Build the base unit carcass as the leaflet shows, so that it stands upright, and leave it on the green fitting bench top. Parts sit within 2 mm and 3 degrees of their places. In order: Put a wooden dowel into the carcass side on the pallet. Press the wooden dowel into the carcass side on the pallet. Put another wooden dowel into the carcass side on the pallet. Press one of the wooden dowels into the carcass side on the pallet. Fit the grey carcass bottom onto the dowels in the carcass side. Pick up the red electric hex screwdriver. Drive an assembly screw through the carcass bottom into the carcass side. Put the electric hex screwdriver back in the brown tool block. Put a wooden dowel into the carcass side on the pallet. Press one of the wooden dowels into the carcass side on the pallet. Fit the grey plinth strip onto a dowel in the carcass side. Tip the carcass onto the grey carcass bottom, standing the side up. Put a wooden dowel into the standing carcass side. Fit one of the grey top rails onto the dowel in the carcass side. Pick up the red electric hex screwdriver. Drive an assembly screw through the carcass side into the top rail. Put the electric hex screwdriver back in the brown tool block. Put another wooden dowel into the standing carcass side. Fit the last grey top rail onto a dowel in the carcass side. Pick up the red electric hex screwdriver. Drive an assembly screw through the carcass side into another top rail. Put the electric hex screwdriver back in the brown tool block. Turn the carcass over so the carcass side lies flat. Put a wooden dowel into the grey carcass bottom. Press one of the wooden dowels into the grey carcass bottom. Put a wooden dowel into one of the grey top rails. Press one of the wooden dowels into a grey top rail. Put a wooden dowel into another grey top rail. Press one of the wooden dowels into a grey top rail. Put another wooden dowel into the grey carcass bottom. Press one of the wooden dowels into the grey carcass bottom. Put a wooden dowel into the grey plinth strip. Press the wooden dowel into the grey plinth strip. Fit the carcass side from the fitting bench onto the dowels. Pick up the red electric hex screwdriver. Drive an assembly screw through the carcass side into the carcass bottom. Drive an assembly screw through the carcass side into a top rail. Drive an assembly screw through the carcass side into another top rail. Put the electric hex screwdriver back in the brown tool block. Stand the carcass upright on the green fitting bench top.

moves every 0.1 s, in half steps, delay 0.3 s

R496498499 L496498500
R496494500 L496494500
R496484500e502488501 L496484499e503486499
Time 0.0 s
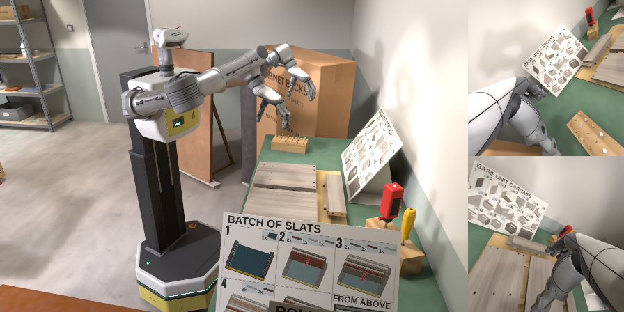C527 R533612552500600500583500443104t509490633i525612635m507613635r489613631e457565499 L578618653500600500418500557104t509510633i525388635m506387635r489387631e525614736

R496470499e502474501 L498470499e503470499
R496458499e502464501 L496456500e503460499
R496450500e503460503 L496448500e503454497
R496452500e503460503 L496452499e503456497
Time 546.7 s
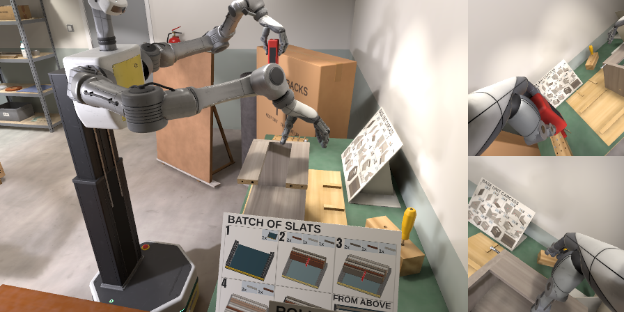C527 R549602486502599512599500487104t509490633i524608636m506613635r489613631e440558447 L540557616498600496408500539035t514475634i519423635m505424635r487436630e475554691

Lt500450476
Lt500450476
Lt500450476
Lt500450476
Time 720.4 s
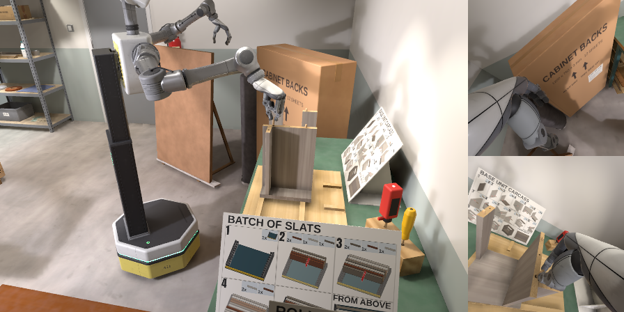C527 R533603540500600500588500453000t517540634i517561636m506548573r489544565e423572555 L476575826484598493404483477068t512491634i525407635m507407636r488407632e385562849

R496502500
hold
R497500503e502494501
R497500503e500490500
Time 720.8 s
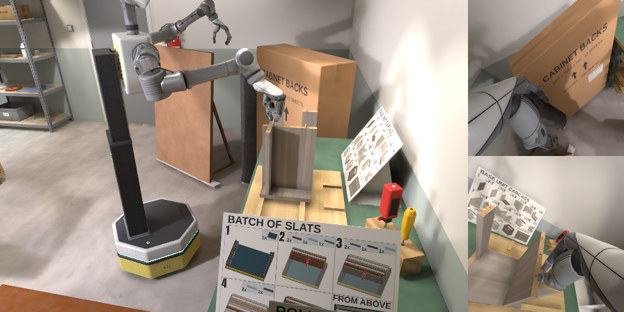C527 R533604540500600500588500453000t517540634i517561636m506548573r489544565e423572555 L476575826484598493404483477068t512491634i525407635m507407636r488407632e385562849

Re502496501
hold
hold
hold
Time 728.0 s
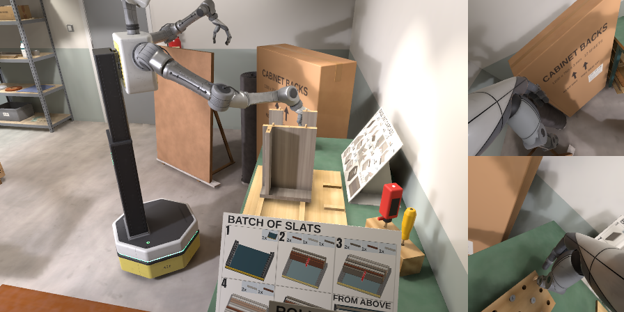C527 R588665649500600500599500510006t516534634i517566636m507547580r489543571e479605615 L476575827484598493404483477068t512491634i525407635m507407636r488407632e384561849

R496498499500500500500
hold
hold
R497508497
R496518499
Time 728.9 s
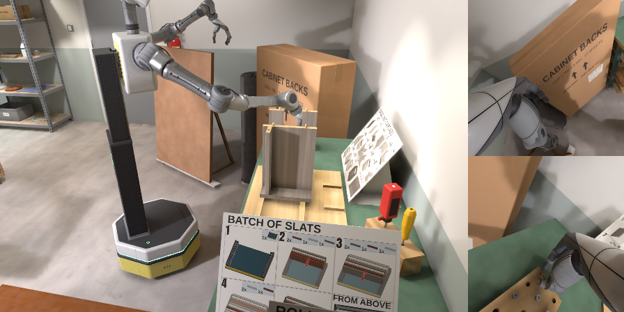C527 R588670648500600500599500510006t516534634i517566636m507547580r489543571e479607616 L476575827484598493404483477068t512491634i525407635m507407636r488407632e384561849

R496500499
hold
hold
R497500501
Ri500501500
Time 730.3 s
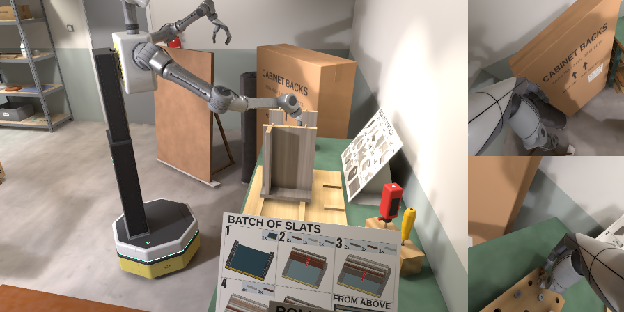C527 R588672648500600500599500510007t516534635i517567635m507547580r489543571e479608617 L476575827484598493404483477068t512491634i525407635m507407636r488407632e384561849

R497502501
R497502503i500499500
hold
Rt500501500
Rt500503499i500496499
Rt501510497i502489496m500500497r500500497
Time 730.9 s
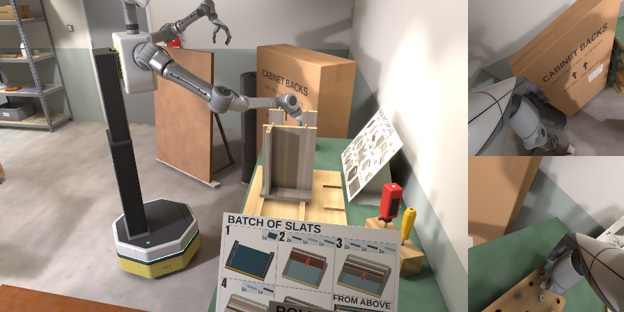C527 R588672649500600500599500510007t516534634i517567635m507547580r489543571e479608618 L476575827484598493404483477068t512491634i525407635m507407636r488407632e384561849

Rt501517495i503482494
R496500499t501516495i503481493m500500497r500500497
Rt501515495i503482493m500500497r500500497
R494500498t501513496i503483494m500500497r500500497
Rt500510497i502486495m500500497r500500497
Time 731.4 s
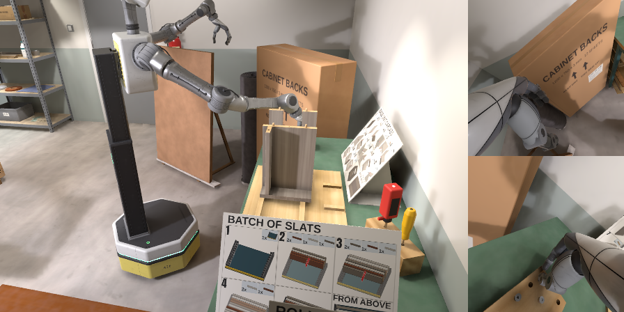C527 R588672649500600500599500510000t517540632i517564635m507548577r489543568e479608618 L476575827484598493404483477068t512491634i525407635m507407636r488407632e384561849

R497500497t500506498i502489496m500500497r500501497
Rt499503499i501492497m500500497r500501497
R496500499t499500500i501495499m500500497r500501497
Rt499499500i500496499m500500497r500501498
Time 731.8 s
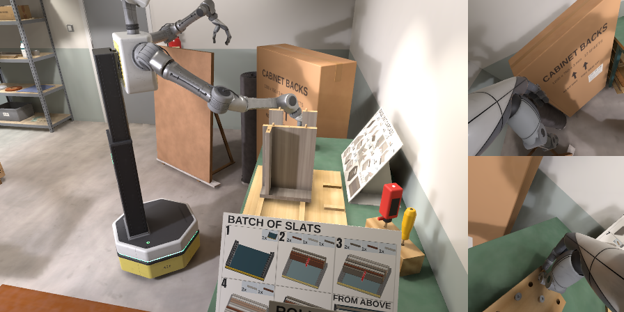C527 R588672649500600500599500510000t517541632i517565635m507548574r489544564e479608618 L476575827484598493404483477068t512491634i525407635m507407636r488407632e384561849

Ri500497499
Rt499498501i500498500m500500501r500501501
Rt499497501i500499500r500500503
Rt499498501m500499503
R496498499t499499501i500498499r500499503
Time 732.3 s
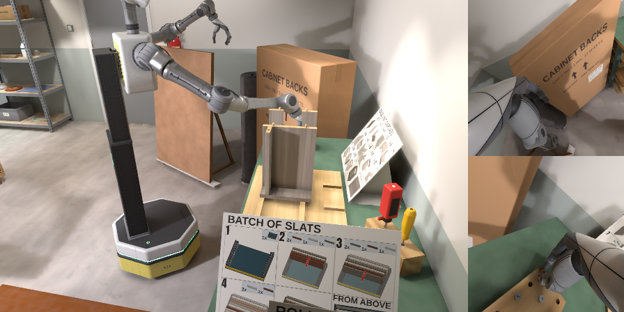C527 R588672649500600500599500510001t517539632i517565635m507548570r489545562e479608618 L476575827484598493404483477068t512491634i525407635m507407636r488407632e384561849

Rt499498501m500500503
Ri500498500r500499502
Ri500499500m500500503r500499502
Rt499497501
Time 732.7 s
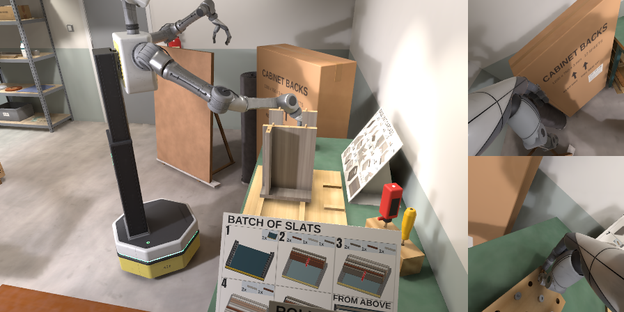C527 R588672649500600500599500510001t517539633i517565635m507547573r489545565e479608617 L476575827484598493404483477068t512491634i525407635m507407636r488407632e384561849

R497500501t499498500i500498499m500500502r500500502
Rt500502499i501494498m499500500r500501500
Rt500503499m500500497r500501498
Rt500504499i501494498r500500497
Rt500503499m500500497r500501497
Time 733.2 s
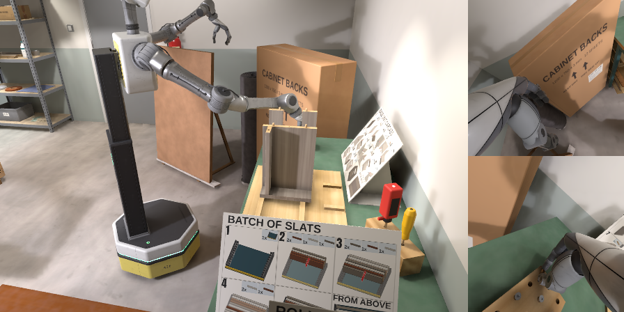C527 R588672649500600500599500510001t517538633i517564635m507547576r489544568e479608618 L476575827484598493404483477068t512491634i525407635m507407636r488407632e384561849

Rt500503499m500500497r500501497
Rt500503499m500500497
Rt500503499r500501498
Rt500502500i501496499m500500501r500499500
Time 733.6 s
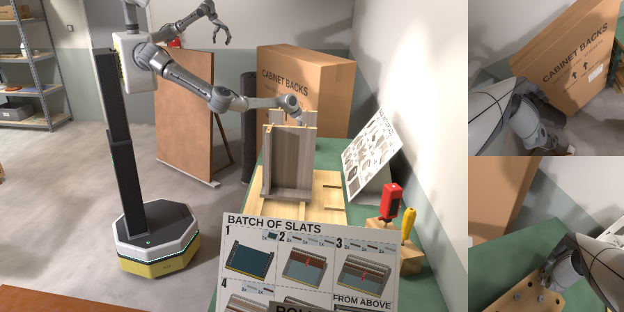C527 R588672649500600500599500510000t517539633i517564635m507547573r489545564e479608618 L476575827484598493404483477068t512491634i525407635m507407636r488407632e384561849

Rt499498501i500499500m500501504r500498504
Rt499496501i500502500m500500504r500499506
Rt499495501i500502500r500499506
Rt499494501i500503500m500500502r500499505
Rt499494501i500501500m500500502
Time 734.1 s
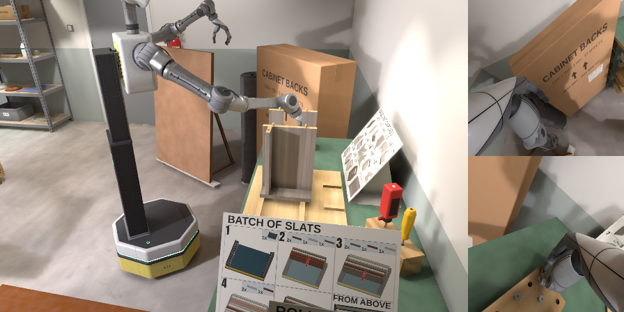C527 R588672649500600500599500510001t517539633i517564635m507548573r489544565e479608618 L476575827484598493404483477068t512491634i525407635m507407636r488407632e384561849

R496500499m500500502
R496492499t499494502m499500502
R497474497m499500502
R497460497t500499501m500500502
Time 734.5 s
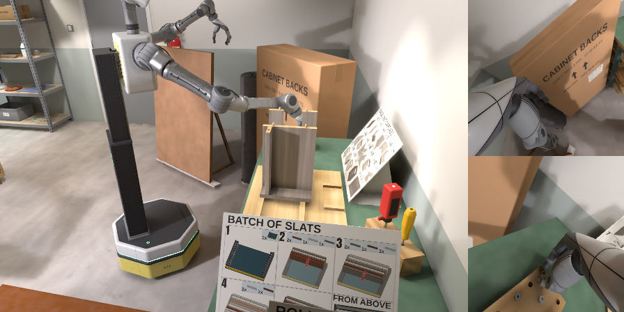C527 R588672649500600500599500510005t516536633i517567635m507547576r489543571e479608618 L476575827484598493404483477068t512491634i525407635m507407636r488407632e384561849

R496462499t500503499m500500502
R496474500m500500502
R497486501
hold
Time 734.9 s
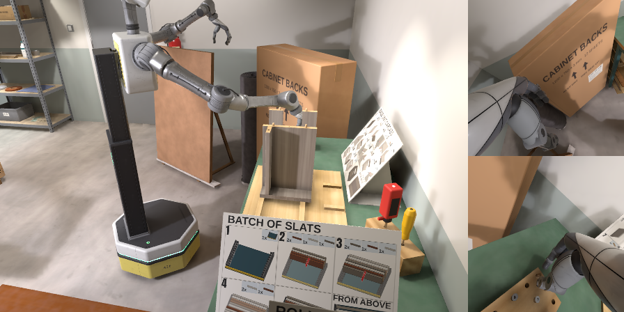C527 R588667648500600500599500510009t515532635i517567635m507547579r489543571e479606615 L476575827484598493404483477068t512491634i525407635m507407636r488407632e384561849

hold
hold
R496496500
R493496502
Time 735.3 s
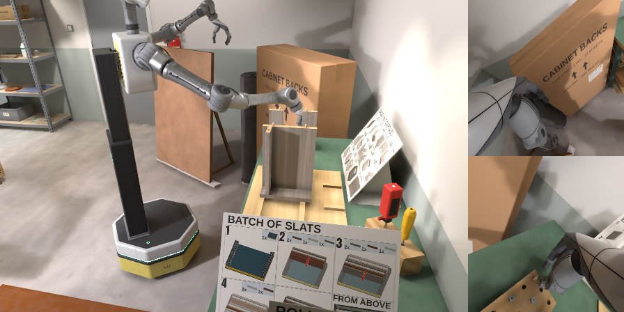C527 R588664648500600500599500510007t516534634i517567635m507547580r489543571e479605614 L476575827484598493404483477068t512491634i525407635m507407636r488407632e384561849

R493506502500502500500
R496514500
R498512499
hold
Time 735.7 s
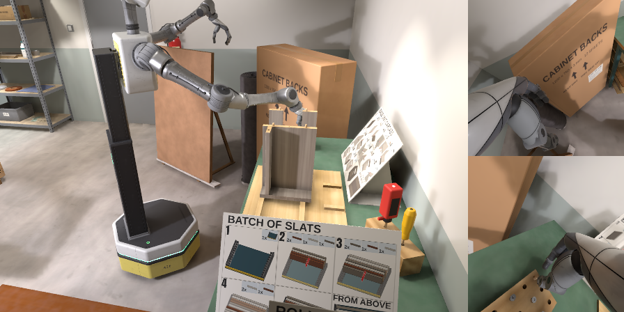C527 R587665649500600500600500510007t516534634i517567635m507547580r489543571e479606614 L476575827484598493404483477068t512491634i525407635m507407636r488407632e384561849

hold
hold
R496508500
R496518500
R496520499
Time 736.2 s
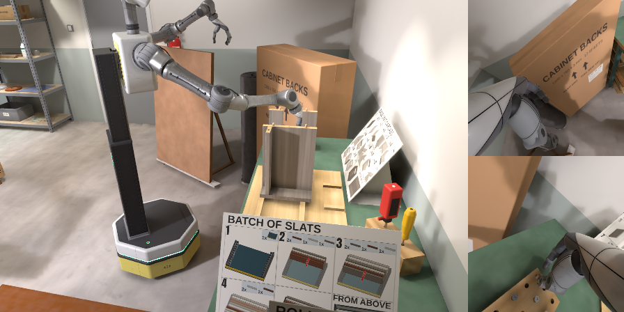C527 R587667649500600500600500509007t516534634i517567635m507547580r489543571e479606615 L476575827484598493404483477068t512491634i525407635m507407636r488407632e384561849

R496516499
R496508500
hold
hold
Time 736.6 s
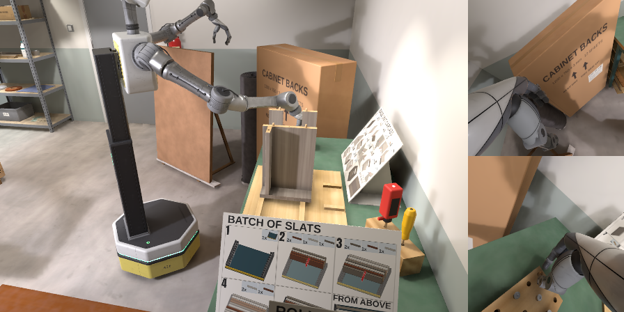C527 R587671648500600500600500509007t516534634i517567635m507547580r489543571e478608616 L476575827484598493404483477068t512491634i525407635m507407636r488407632e384561849

hold
R496498500
R497500501
hold
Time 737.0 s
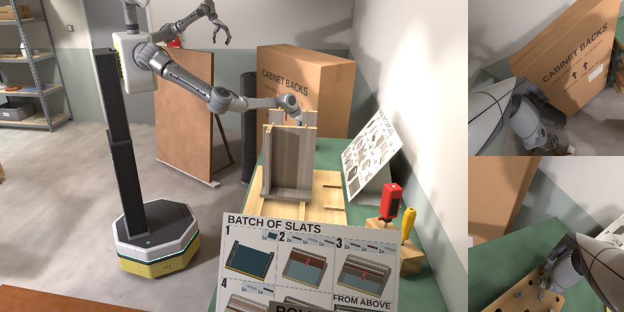C527 R587672649500600500600500509007t516534634i517567635m507547580r489543571e478608617 L476575827484598493404483477068t512491634i525407635m507407636r488407632e384561849

Rt500501500
Rt500508498i500494498m500500498r500501499
Rt501514496i501488496m500500496r500500497
Rt501515495i502486495
Rt499494501i499506502m500500502r500500501
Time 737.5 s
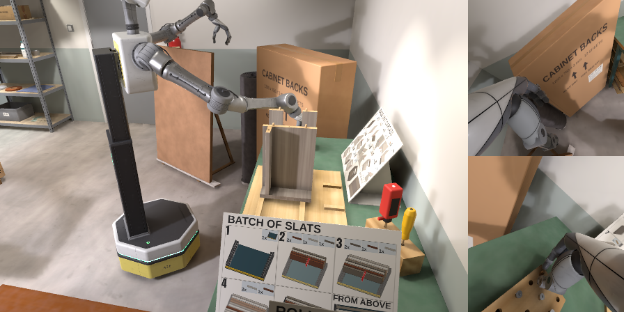C527 R587672649500600500600500509004t516536634i517565635m507547580r489543571e478608617 L476575827484598493404483477068t512491634i525407635m507407636r488407632e384561849

Rt499495501
Rt499500500i500501500m500500501r500501501
Rt500505499i500497499m500500496r500500497
Rt500505499m500500496
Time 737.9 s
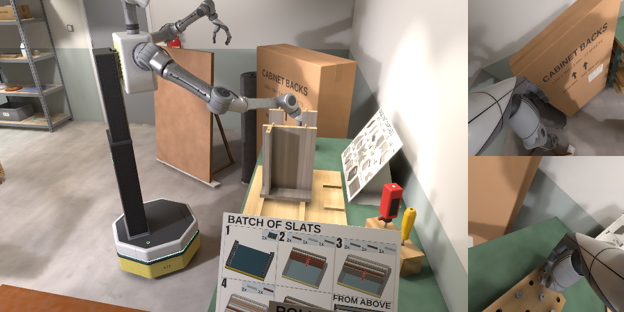C527 R587672649500600500600500509002t516538633i517564634m507547579r489543570e478608617 L476575827484598493404483477068t512491634i525407635m507407636r488407632e384561849

Rt500503500m500500497r500500497
Ri500498500m500500497r500500497
Rm500500497r500501497
R496494499t500503499m500500497r500501497
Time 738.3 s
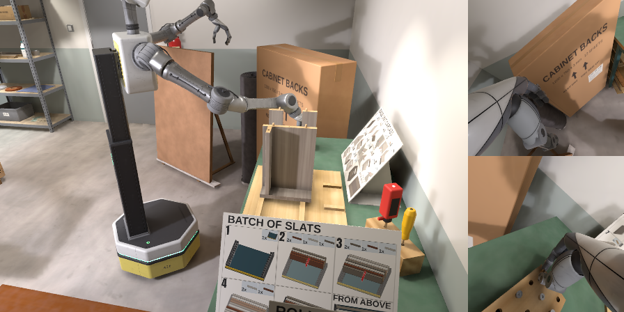C527 R587672649500600500600500509000t517540633i517562634m507547576r489544567e478609617 L476575827484598493404483477068t512491634i525407635m507407636r488407632e384561849

R496480499t500504499i501497499m500500497r500501497
R496464500t500504499m500500497r500501498
R496450499t500504499r500501498
R494442493t500504499i500497499m500500498
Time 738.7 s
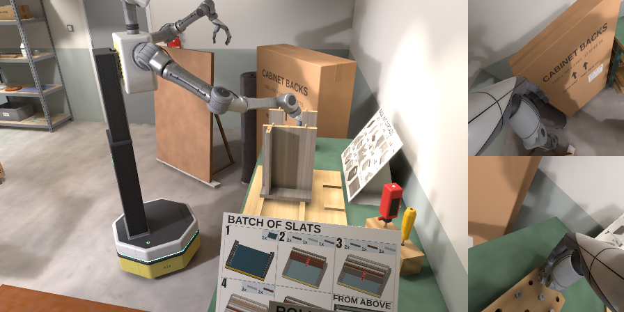C527 R587670648500600500600500509000t517541633i517562634m507548572r489545564e478608616 L476575827484598493404483477068t512491634i525407635m507407636r488407632e384561849

R484428475500504500500t500504499
R474418456500508500500t500503499e489464444
R468414445500508500500e486456437
R467410440501510503500t500504499
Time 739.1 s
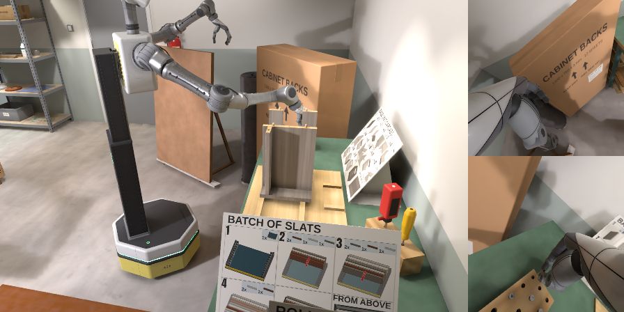C527 R586658646500600500600500508000t517541633i518562634m507548570r489546562e477604609 L476575827484598493404483477068t512491634i525407635m507407636r488407632e384561849

R467408440501510503500t500504499
R469408441499510502500t500504499
R467408440499510502500t500504499
R466410439501510503500t500504499
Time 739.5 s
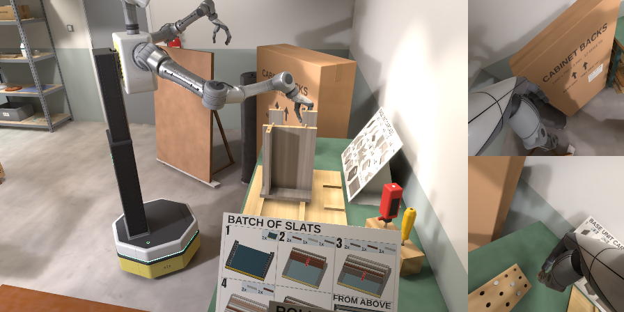C527 R579639634501600500600499501000t517541633i517562634m507548569r489546562e473594594 L476574826484598493404483477068t512491634i525407635m507407636r488407632e384561849

R464412437501510503500t500504499
R462416432499510502500t500504499i500496499
R459426424500512500500
R455440418500512500500
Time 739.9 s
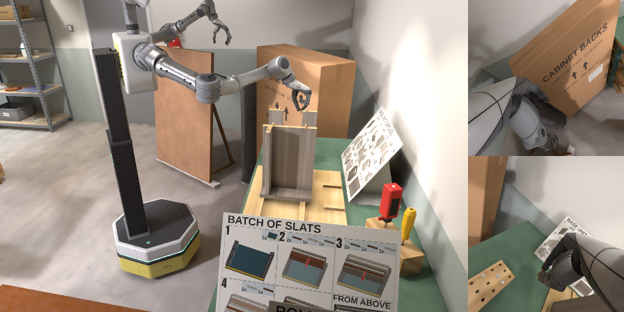C527 R573620620500600500600500493000t517541633i517562634m507548569r489546562e467583583 L476575827484598493404483477068t512491634i525407635m507407636r488407632e384561849

R450456408499512502500e448444452
R448468403501512503500e445438453
R448474403501514503500
R446478402500514500500
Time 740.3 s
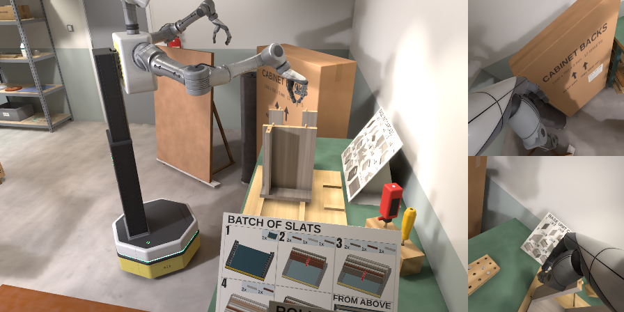C527 R563607602501600500599499484000t517541634i517562634m507548569r489546562e456570571 L476575827484598493404483477068t512491634i525407635m507407636r488407632e384561849

R446480406498514499500e439450470
R446480408499512502500e450494474
R445482404499512502500e452524475
R446486402499514502500
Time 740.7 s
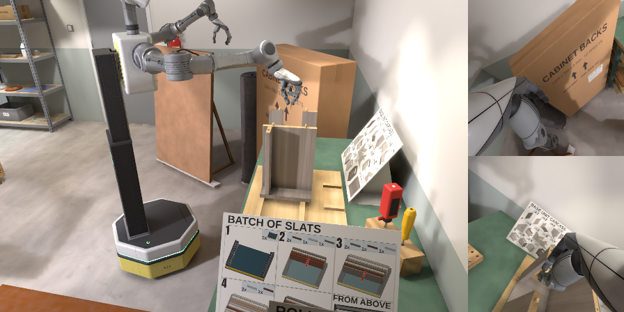C527 R553602581501600500597499474000t517541634i517562634m507548569r489546562e441556562 L476574826484598493404483477068t512491634i525407635m507407636r488407632e384562849

R446486402499514502500
R446482402499514502500
R443482403497514501500
R444482406497514501500
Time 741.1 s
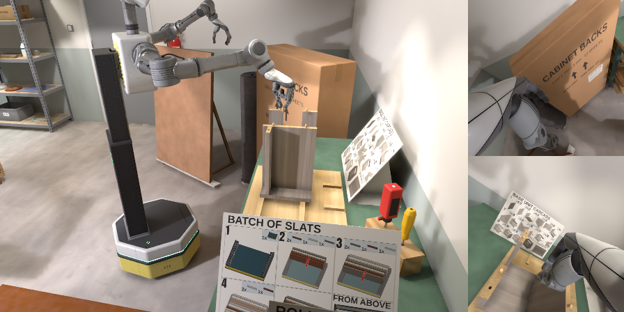C527 R542598559501600501594500465000t517541634i517562634m507548569r489546562e430563557 L476574826484598493404483477068t512491634i525407635m507407636r488407632e384561849

R447486409499512502500
R453492417499512502500
R468514445e487506495
R483536472499504504500
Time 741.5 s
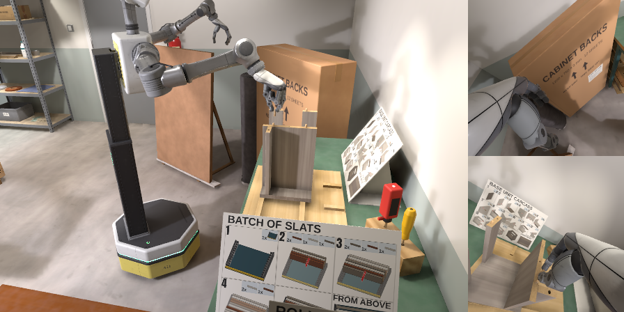C527 R531594538501600501590499456000t517541634i517562634m507548569r489546562e422569554 L476575827484598493404483477068t512491634i525407635m507407636r488407632e384562849

R491538490
R496528500
R497514503
hold
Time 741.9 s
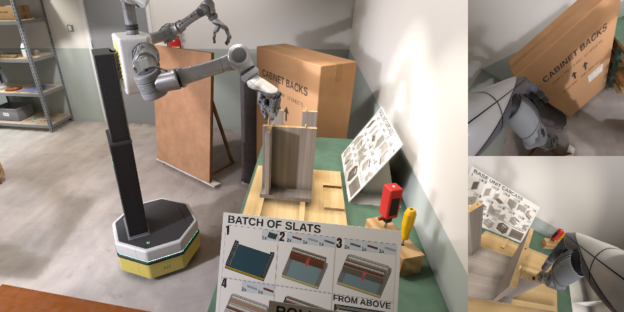C527 R527600530499600501588501453000t517541634i517562634m507548569r489546562e419572554 L476575826484598493404483477068t512491634i525407635m507407636r488407632e385562849

hold
R495498502
R495500502
R495500502
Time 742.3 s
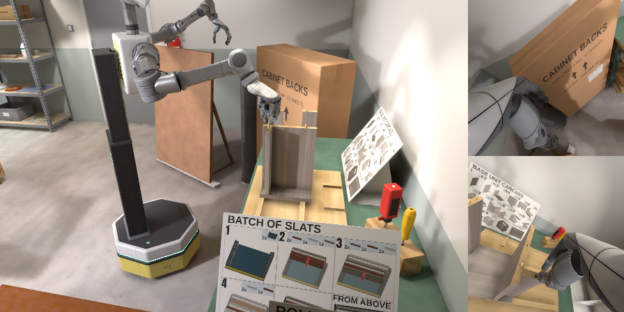C527 R527602530499600500588501453000t517541634i517562634m507548569r489546562e419573554 L476575826484598493404483477068t512491634i525407635m507407636r488407632e384562849

hold
R496500500
hold
R497500503
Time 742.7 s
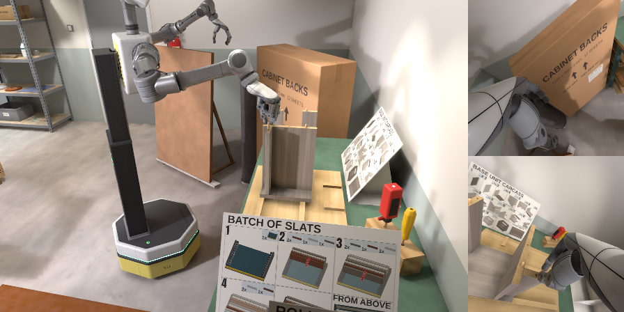C527 R527603531499600500588501453000t517541634i517562634m507548569r489546562e418573553 L476575826484598493404483477068t512491634i525407635m507407636r488407632e384562849

R497502503
R497502501
R496502500
R496502500
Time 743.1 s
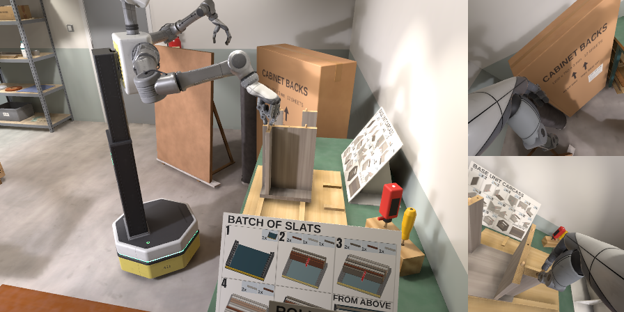C527 R527603531499600500588501453000t517541634i517562634m507548569r489546562e418574553 L476575826484598493404483477068t512491634i525407635m507407636r488407632e384562849

R497502501t500504499
R497500501t499502499i500498499m500500501r500500501
Rt499501500i500499500m500500502
Rt499501500m500500503r500499502
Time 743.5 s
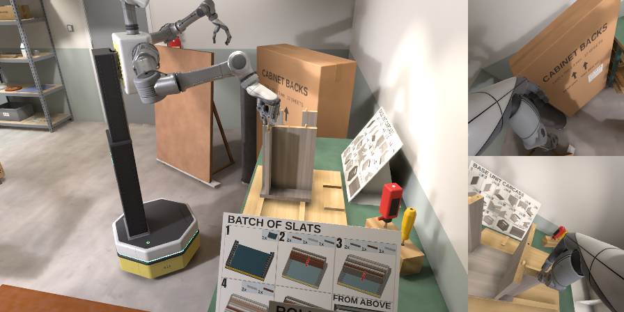C527 R527604531499600500588501453000t517542634i517562634m507548569r489546562e418574553 L476575827484598493404483477068t512491634i525407635m507407636r488407632e385562849

Rt499501500r500499502
Rt500501500i500498500m500500502
R496498500t500501500r500500501
R496500500t500498501i500502501m500499508r500499507
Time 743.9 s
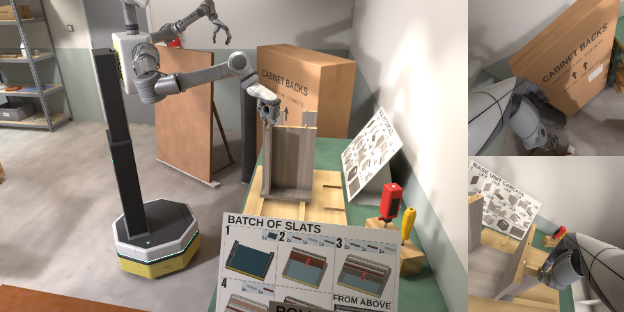C527 R527604531499600500588501453000t517542634i517561634m507548572r489545564e418574553 L476575826484598493404483477068t512491634i525407635m507407636r488407632e385562849

Rt500502501i500500501
Ri500498501
Rt501505500i500496500
Ri501494500
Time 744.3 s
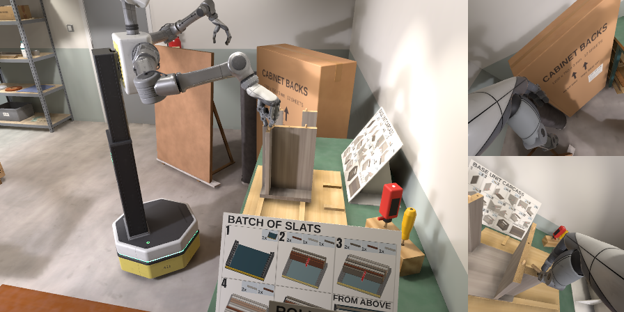C527 R526605530499600500588501453000t517542634i517562635m507546579r489544569e418574553 L476575826484598493404483477068t512491634i525407635m507407636r488407632e384562849

R497498501t501504499i501496499
R496500500t501508497i502491497m500500497r500500497
R496500500t501506498i501494498m500500496
Rr500500497
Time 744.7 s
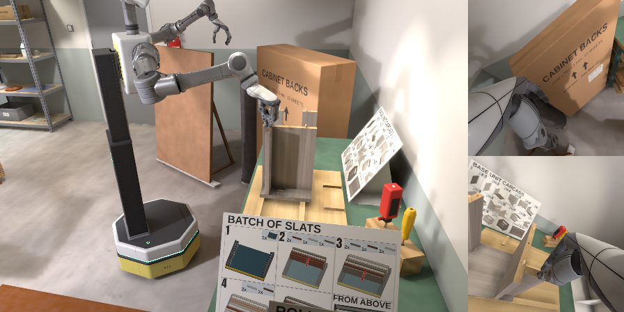C527 R527605530499600500588501453000t518545635i518558636m507547580r489544571e418574553 L476575826484598493404483477068t512491634i525407635m507407636r488407632e384562849

R497498503m500500497r500501497
Ri501495498m500500497
Rm500501498
Rt501505498
